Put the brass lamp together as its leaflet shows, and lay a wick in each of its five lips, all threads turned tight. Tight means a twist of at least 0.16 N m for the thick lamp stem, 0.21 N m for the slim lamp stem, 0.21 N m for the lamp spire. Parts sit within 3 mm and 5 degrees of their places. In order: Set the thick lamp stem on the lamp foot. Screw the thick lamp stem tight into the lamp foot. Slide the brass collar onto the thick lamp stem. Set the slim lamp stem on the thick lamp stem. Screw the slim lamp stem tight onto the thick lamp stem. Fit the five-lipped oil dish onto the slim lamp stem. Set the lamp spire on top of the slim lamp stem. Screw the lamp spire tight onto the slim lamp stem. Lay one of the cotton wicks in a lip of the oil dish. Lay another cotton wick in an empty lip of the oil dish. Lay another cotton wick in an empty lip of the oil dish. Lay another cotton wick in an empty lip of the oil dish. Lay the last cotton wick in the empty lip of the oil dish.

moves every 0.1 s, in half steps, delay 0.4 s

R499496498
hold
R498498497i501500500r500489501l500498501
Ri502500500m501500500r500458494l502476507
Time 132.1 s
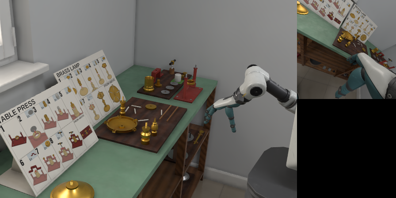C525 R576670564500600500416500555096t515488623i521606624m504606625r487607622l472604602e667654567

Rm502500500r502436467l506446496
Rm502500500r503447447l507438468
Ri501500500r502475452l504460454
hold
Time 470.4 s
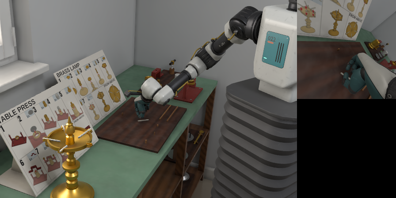C525 R495703634502600498468502595000t518536606i518558608m507543574r490541566l478539559e571624643

R502524495
R503522496
R501510497
R501502497
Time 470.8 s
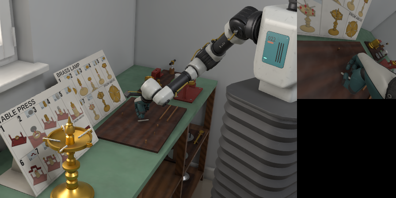C525 R495704634502600498468502595003t518534606i518560608m507544574r490541566l478539559e572626642

hold
hold
Rt500505500i500495500
hold
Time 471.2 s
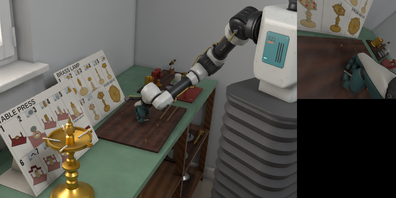C525 R496708633502600498468502595005t518533606i518561608m507544574r490541566l478539559e573630638

Ri500495500
Ri501495500
Ri501495500
Rt500501500i501495500
Rt500498500i500500499
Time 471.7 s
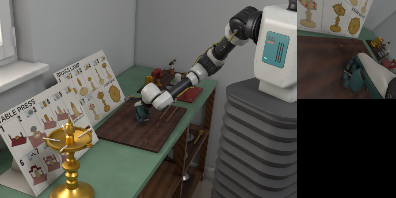C525 R496708633502600498468502595000t518536606i518558608m507544574r490541566l478539559e573630638

Rt500501498i500498498m500500498r500500499l501501499
Rt500502498m500500497r500500497l501501497
Rt500503498i500496498
Rm500500497r500500497
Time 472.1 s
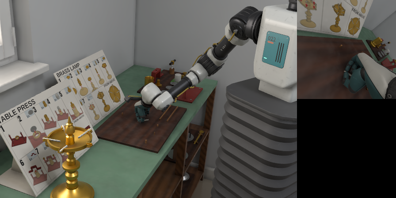C525 R496708633502600498468502595000t518537607i519553608m507544574r490541566l478539559e573630638

Rm500500497r500500497l500500498
Rm500500497l500500498
R499494498m500500497r500500497l500500498
R499476498m500500497r500501497l501501498
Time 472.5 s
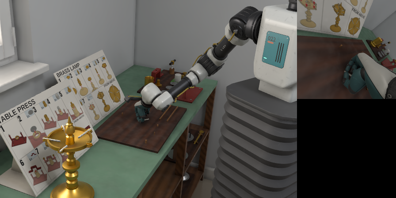C525 R496709633502600498468502595000t518537606i519553607m507544572r490541563l479540557e573630638

R499456494500498500500
R500444475500490500500m500500497l500501498
R499442457501480502500
R498450439499472503500m500501498r500501499
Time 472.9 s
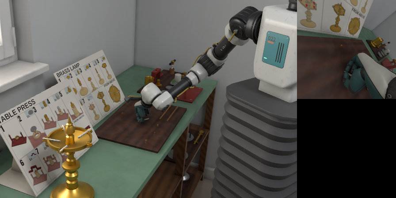C525 R496708633502600498468502595000t518537606i519553607m507544568r490540560l479540555e573630638

R495458425497464504500
R494466421497462504500
R495466418497462504500
R494466421497462502500
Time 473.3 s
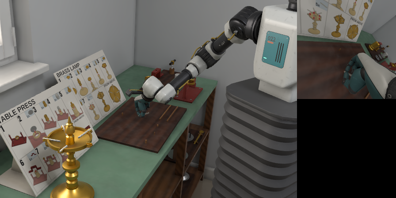C525 R495698629501600499461502592000t518537606i519553607m507544565r490541558l478541552e571623645

R494466421497462502500
R493466419497462502500
R495466418496462505500
R494466421495462503500
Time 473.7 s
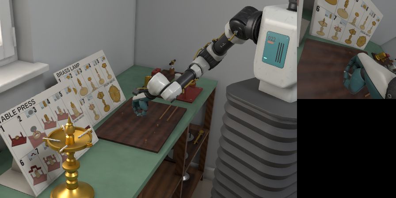C525 R494690613499600497438502578000t518537606i519553607m507545564r490542558l478541552e574626643

R493466419497462502500
R492468420497464502500
R491468418497464502500
R489466419496462500500
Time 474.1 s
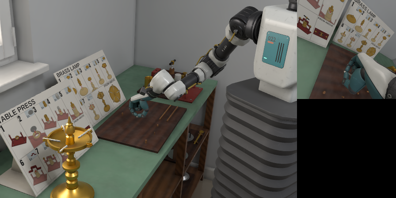C525 R493683596499600494418502558000t518537606i519553607m507545564r490542558l478541552e576632637

R486464418494460501500
R484466419494462501500
R482466416496462500500
R481466417496462500500
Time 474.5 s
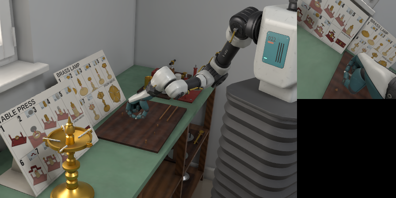C525 R491676579499600492406502533000t518537606i519553607m507545564r490542558l478541552e577641626

R478466416496462500500
R476468417496464500500
R473466416495462498500
R472466417495462498500
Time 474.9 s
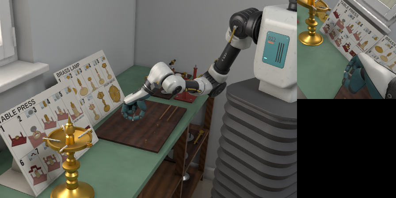C525 R488669561502599488400502504000t518537606i519553607m507545564r490542558l478541552e573647612

R471464415495462498500
R470464414495464498500
R468464415497464499500
R467466413497462499500
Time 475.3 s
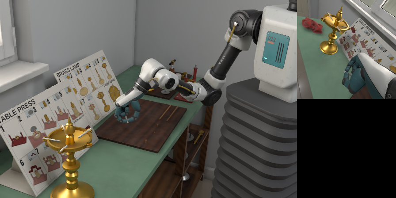C525 R483662543506599486403502476000t518537606i519553607m507545564r490542558l478541552e564649596

R468466415496462497500
R468464415495462498500
R468464415495464498500
R471464415496464497500
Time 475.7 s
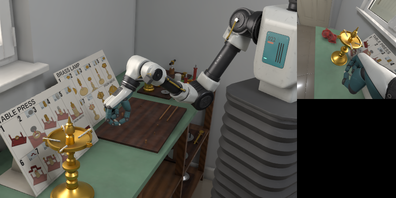C525 R477656527511598485412503453000t518537605i519553607m507545564r490542558l478541552e553645578

R472464417496464497500
R472470422496466497500
R474482430498470497500
R485508453499480498500
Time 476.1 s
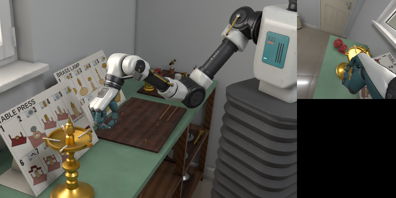C525 R469649506518597487431503427000t518537605i519553607m507545564r490542558l478541552e541635562

R495532475498490501500
R502536495
R503522501
R503508501500500500500
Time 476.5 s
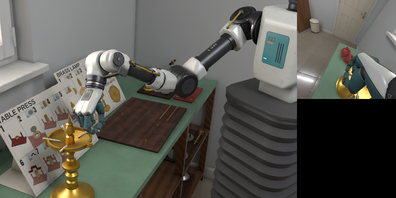C525 R462643489524597490452503412000t518537605i519553607m507545564r490542558l478541552e530617548

Rt500502500i501496498
hold
hold
hold
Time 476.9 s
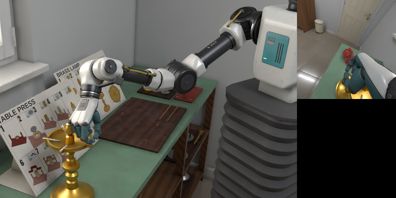C525 R461650486524597491456502410000t518537605i519553607m507545564r490542558l478541552e530615546

hold
R505496502
R506496503
hold
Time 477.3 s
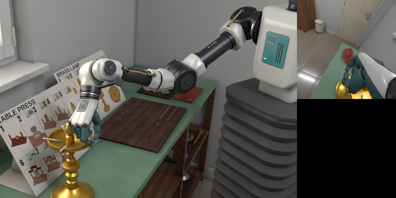C525 R461650486525596491457503410000t518537606i519552607m507545564r490542558l478541552e529614546

hold
hold
R502500499
R502502499499502503500
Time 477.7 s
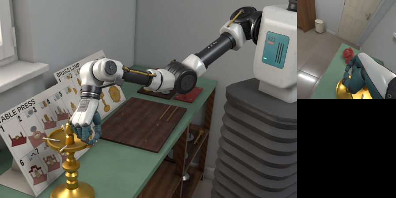C525 R461650487525596491457503410000t518537606i519552608m507545564r490542558l478541552e530615546

R502506499
R503508501
R503508501
R503504501
R504502500
